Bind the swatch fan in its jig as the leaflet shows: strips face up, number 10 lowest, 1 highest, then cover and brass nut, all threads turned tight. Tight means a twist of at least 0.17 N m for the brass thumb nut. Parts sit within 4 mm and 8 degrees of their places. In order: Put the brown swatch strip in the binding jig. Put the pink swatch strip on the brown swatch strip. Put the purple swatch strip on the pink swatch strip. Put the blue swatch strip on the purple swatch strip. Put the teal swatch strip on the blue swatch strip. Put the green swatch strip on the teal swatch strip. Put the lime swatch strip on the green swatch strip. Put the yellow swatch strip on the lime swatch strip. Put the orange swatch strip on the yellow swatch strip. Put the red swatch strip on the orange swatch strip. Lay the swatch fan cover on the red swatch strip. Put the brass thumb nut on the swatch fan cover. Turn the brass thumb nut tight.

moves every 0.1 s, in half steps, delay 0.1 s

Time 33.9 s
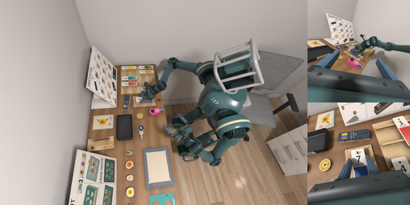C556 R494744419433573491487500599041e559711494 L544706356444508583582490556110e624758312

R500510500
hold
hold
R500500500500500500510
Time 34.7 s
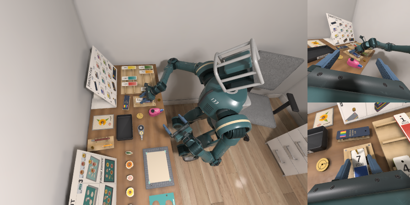C556 R494746419433573491487500599051e559712494 L544706356444508583582490556110e624758312

R500488500
R501474502
R496450508
R491438522
R474454556
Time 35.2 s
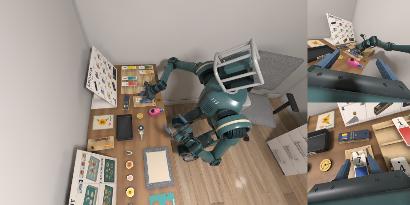C556 R494741420433573491487500599051e558710494 L544706356444508583582490556110e624758312

R458480588
R450496608501500502500
R451500610499500504500
R449502610499500504500
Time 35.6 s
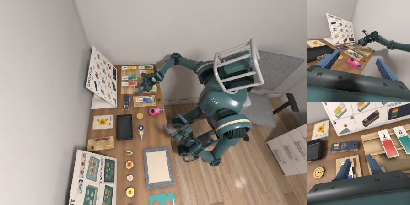C556 R486735436432573491487500599051e565704503 L544706356444508583582490556110e624758312

R447502611499500504500e539472537
R449500610499500504500
R450500608499500504500
R456508595499500504500
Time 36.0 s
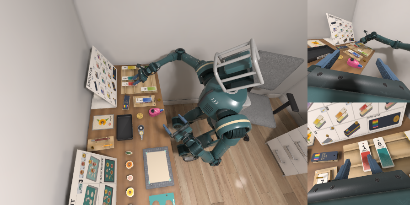C556 R475735459430571490487500599051e573699511 L544706356444508583582490556110e624758312

R463514579499500504500
R474514556
R484512533501502502500
R493508515
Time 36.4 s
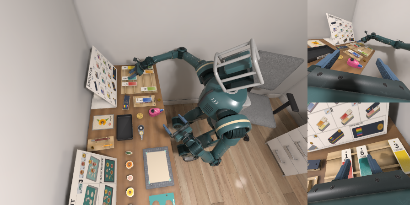C556 R468737476428569490487501599051e576698513 L544706357444508583582490556110e624758312

R498504505501500502500
hold
hold
R493508498
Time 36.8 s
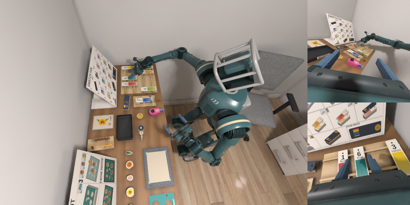C556 R467739478427568490487500599051e576699513 L544706356444508583582490556110e624758312

R482518496
R470530494
R463536497
R469534496
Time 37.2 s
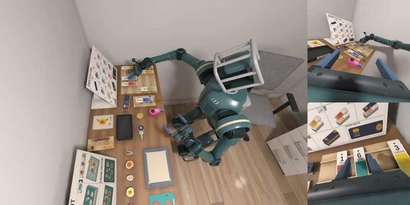C556 R463742477427568490487500599051e573701511 L544706356444508583582490556110e624758312

R482524496
R491514499
hold
hold
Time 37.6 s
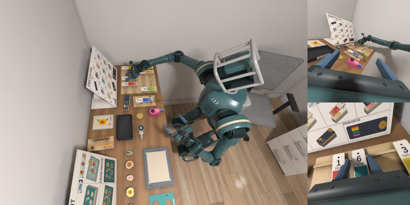C556 R459748477427568490487500599051e569704507 L544706356444508583582490556110e624758312

R500500500
R500500500500500500482
hold
hold
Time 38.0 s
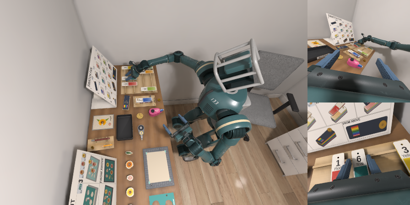C556 R458748477427568490487500599042e569704507 L544706356444508583582490556110e624758312

hold
hold
R500500500500500500491
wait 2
R500488500
R500474500
R502452499
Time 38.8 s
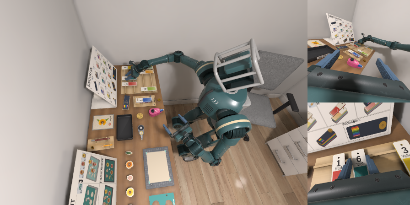C556 R458746477427568490487500599041e569704507 L544706356444508583582490556110e624758312

R505442492
R522448466
R541466436
R554484414e504494505
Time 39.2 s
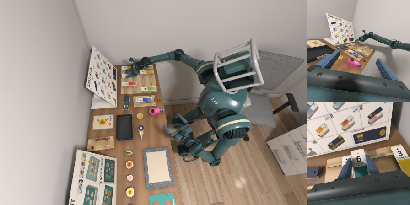C556 R461736472427568490487500599041e570701508 L544706356444508583582490556110e624758312

R559496406e500498500
R561502403
R561504403
R560504402
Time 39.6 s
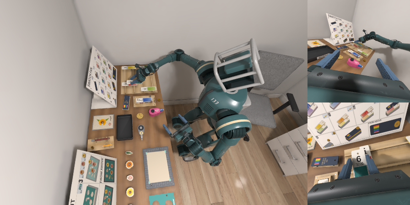C556 R474734453427568491487500599041e570701508 L544706356444508583582490556110e624758312

R561504403
R561504403
R558506409e467522463
R550510422e470520464
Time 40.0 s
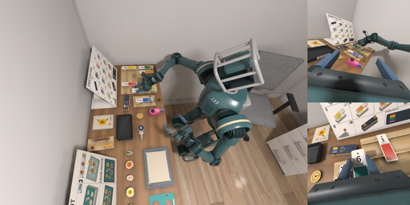C556 R486735432427568491487500599041e565706503 L544706356444508583582490556110e624758312

R541514436e475520467
R528514456
R518510472
R508506486498500501500
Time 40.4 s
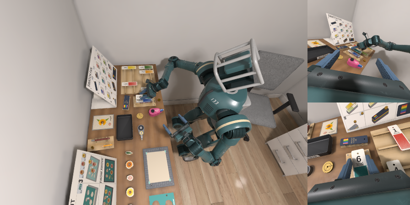C556 R494738420428568491487500599041e560710496 L544706356444508583582490556110e624758312

hold
hold
hold
R496502501
R494506500
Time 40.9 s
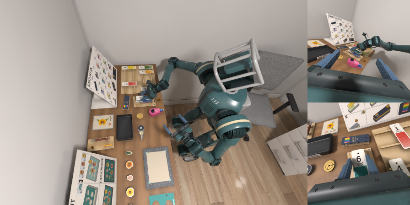C556 R495738419427568490487500599041e559711495 L544706356444508583582490556110e624758312

R496512499
R499516498
R500518500
R500520500
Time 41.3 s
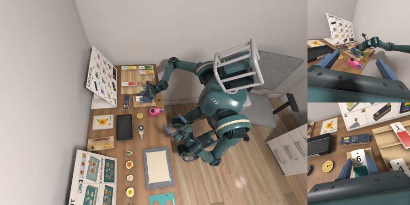C556 R494740419427568490487500599041e560712495 L544706356444508583582490556110e624758312

R500520500
R500520500
R500514500
R500510500
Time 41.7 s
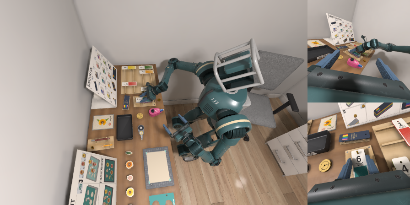C556 R494744419427568490487500599041e560713495 L544706356444508583582490556110e624758312

hold
hold
R500500500501500497510
hold
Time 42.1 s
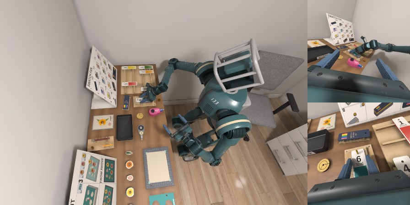C556 R494746419427568490487500599041e561714495 L544706356444508583582490556110e624758312

R500500500500500500500
hold
R500498500
R500488500
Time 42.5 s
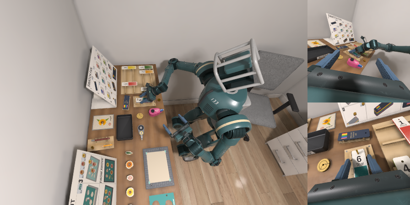C556 R494746419428568491487500599051e560714495 L544706356444508583582490556110e624758312

R501472504
R502450516
R502438533
R505456571
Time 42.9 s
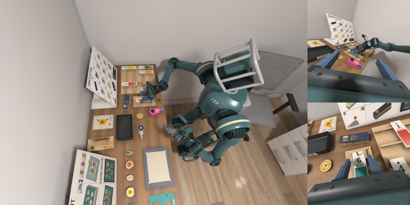C556 R494740420428568491487500599051e560711496 L544706356444508583582490556110e624758312

R507484606
R509502624
R510502626501500497500
R510502626
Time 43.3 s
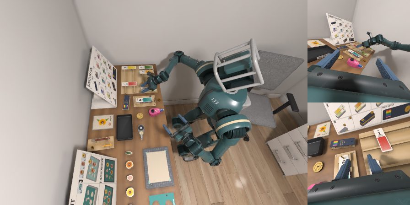C556 R496735440428568490487500599051e573703510 L544706357444508583582490556110e624758312

R508502627
R510502626499500498500
R510502626
R508502627501500497500
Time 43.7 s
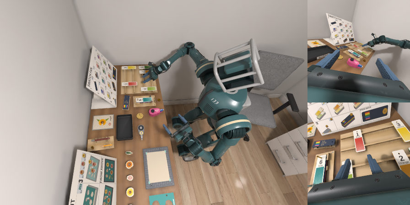C556 R498735466429569491487500599051e593689521 L544706356444507583582490556110e624758312

R510502626
R510502626501500497500e555460505
R509502624
R507508612
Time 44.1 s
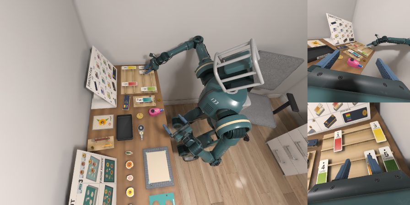C556 R500735493430570491487500599051e607677523 L544706356444507583582490556110e624758312

R508516597501500497500
R506516568
R502512542
R501508519
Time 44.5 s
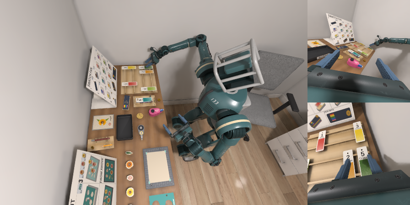C556 R502738513430571491487500599051e611674523 L544706356444508583582490556110e624758312

hold
hold
hold
R492508496
R482516496
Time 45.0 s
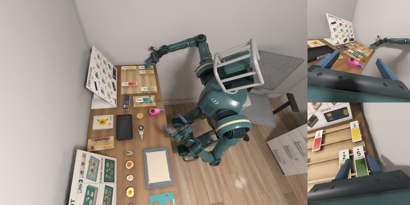C556 R502738516430571491487500599051e611674523 L544706356444508583582490556110e624758312

R471528496
R464536494
R469534496
R480524499
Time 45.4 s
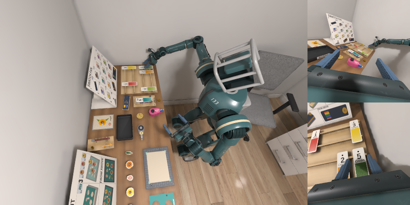C556 R496744515430571491487500599051e606679523 L544706356444508583582490556110e624758312

R494514500
R497506499
hold
hold
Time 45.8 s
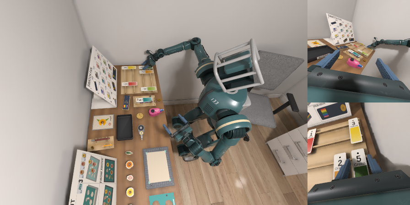C556 R494747514430571491487500599051e603681523 L544706356444508583582490556110e624758312

hold
R500500500500500500482
hold
hold
hold
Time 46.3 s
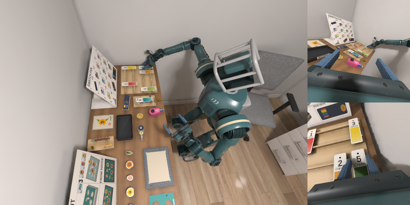C556 R494747514430571491487500599041e603682523 L544706356444508583582490556110e624758312

hold
R500500500500500500491
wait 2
R500486500
R500470500
R502446493
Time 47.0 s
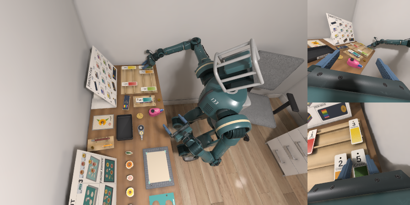C556 R494746514430571491487500599041e603681523 L544706357444508583582490556110e624758312

R502434476
R501448438
R501478397
R501496374
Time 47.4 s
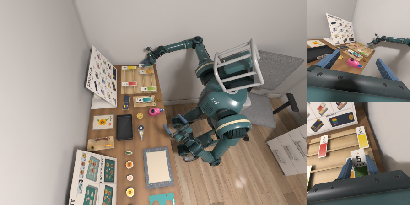C556 R494735506430571491487500599041e605679523 L544706356444508583582490556110e624758312

R501500370
R502500372
R500502372498500501500
R500502372
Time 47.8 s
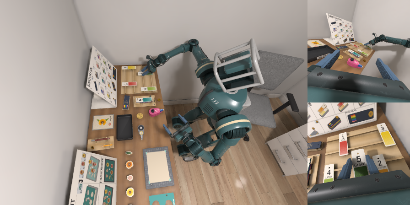C556 R494735479430571491487500599041e598685522 L544706356444508583582490556110e624758312

R502502372e423552469
R502500372
R502500372
R502504372
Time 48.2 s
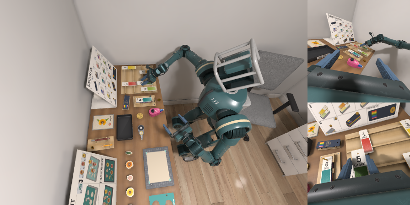C556 R494735452430571491487500599041e583696516 L544706356444508583582490556110e624758312

R501504374
R502508389e425540427
R502512408
R502512435
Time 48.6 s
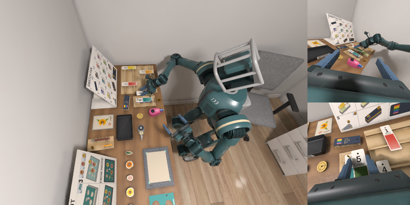C556 R494736427430571491487500599041e564707502 L544706356444508583582490556110e624758312

R500512460498500501500
R499506481
hold
hold
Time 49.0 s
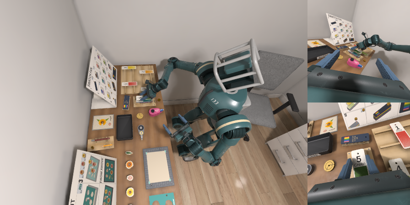C556 R494738419430571491487500599041e559711494 L544706356444508583582490556110e624758312

hold
R498502501
R496506499
R496512499
R498516501
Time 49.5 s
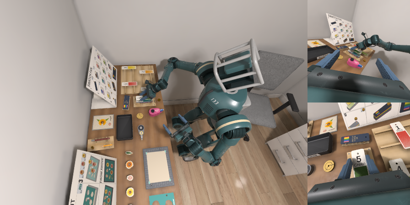C556 R494739419430571490487500599041e559711494 L544706356444508583582490556110e624758312

R500518500
R500518500
R502518499
R502518499
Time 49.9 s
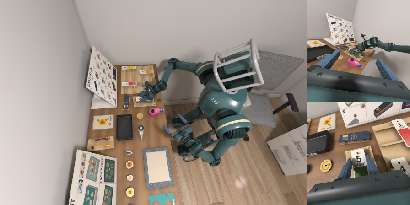C556 R494743419430571491487500599041e559712494 L544706356444508583582490556110e624758312

R500514500
R500508500
hold
R500500500502500499500
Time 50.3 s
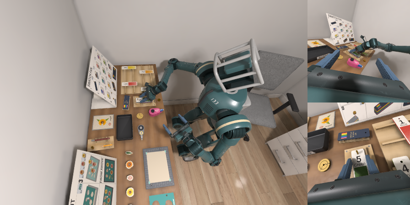C556 R494745419430571490487501599041e560713494 L544706356444508583582490556110e624758312

hold
hold
hold
R500500500500500500510
hold
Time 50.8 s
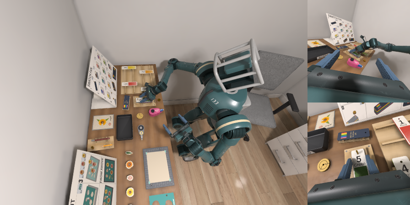C556 R494745419430571491487500599041e560713494 L544706356444508583582490556110e624758312

hold
hold
hold
R500490500
R500478500
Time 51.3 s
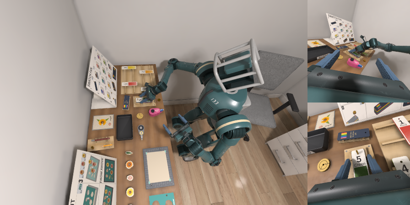C556 R494745419430571491487500599051e560713494 L544706356444508583582490556110e624758312

R503458508
R509446520
R524458549
R540482579499500498500
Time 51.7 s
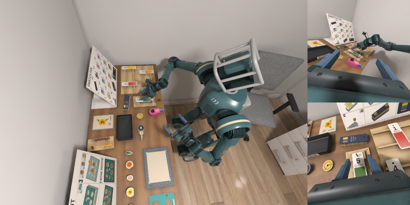C556 R495736422430571491487500599051e559710496 L544706356444508583582490556110e624758312

R548500595501500496500
R549506593501500496500
R543512582501500496500
R535516568501500496500
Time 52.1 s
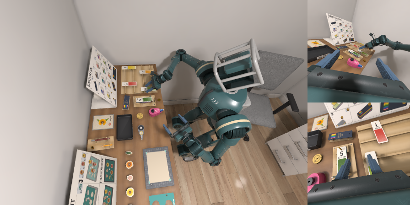C556 R505736441432573491487500599051e575702511 L544706356444507583582490556110e624758312

R523516547
R515512529501500497500
R505506513
R502502506
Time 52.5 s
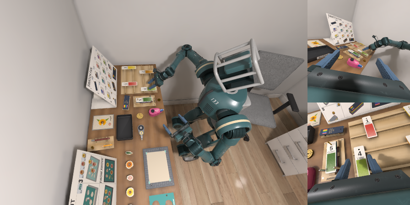C556 R510738450433574491487500599051e587695518 L544706356444508583582490556110e624758312

hold
R500500500
R497502499
R491508499
R484516497
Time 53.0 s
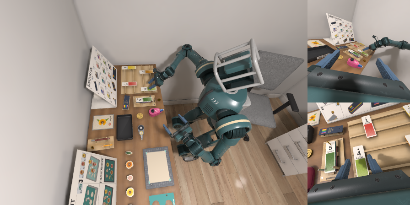C556 R510739450433574491487500599051e587695518 L544706356444508583582490556110e624758312

R473528497
R466536495e479516489
R473534495
R482522498
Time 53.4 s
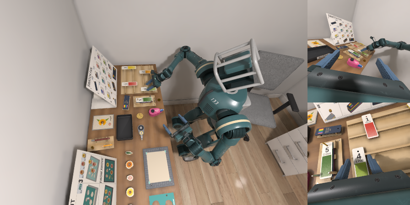C556 R505744450434574492487500599051e584698516 L544706356444508583582490556110e624758312

R494514500
R498506501
R499502498
hold
